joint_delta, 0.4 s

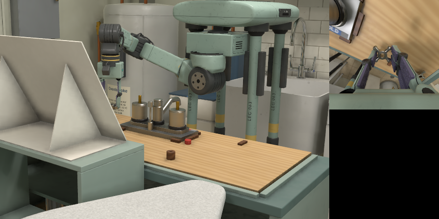R joints 95 105 -70 120 -66 99 0, 554 -197 74, 1 0 -100, 50 -87 0, 37. Torso joints 574. Camera 1732 893 412, -79 -57 -22, -59 81 2

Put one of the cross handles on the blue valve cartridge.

R436559569462581540503492
